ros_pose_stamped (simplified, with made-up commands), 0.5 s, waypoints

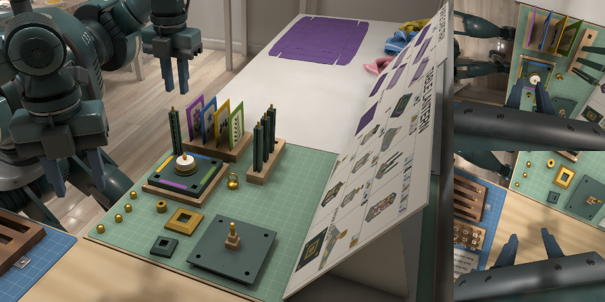R 375 -276 202, 0 0 -100, 82 58 0, 45. L 345 55 203, 0 0 -100, 100 -1 0, 24. Base. Camera 761 -589 563, -35 74 -57, 91 41 -3
right_pose: {position: {x: 0.3751, y: -0.2759, z: 0.2015}, orientation: {x: 0.459, y: 0.889, z: 0.001, w: 0.002}}
right_gripper: {position: 0.0453}
left_pose: {position: {x: 0.3454, y: 0.0548, z: 0.2026}, orientation: {x: 0.710, y: 0.704, z: -0.001, w: 0.002}}
left_gripper: {position: 0.0243}
base: {forward: 0.0000, left: 0.0000, turn_left: 0.000}

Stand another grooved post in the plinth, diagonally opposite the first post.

right_pose: {position: {x: 0.3753, y: -0.2758, z: 0.2017}, orientation: {x: 0.459, y: 0.889, z: 0.000, w: 0.002}}
right_gripper: {position: 0.0463}
left_pose: {position: {x: 0.5216, y: 0.1447, z: 0.1755}, orientation: {x: 0.710, y: 0.704, z: -0.001, w: 0.001}}
left_gripper: {position: 0.0238}
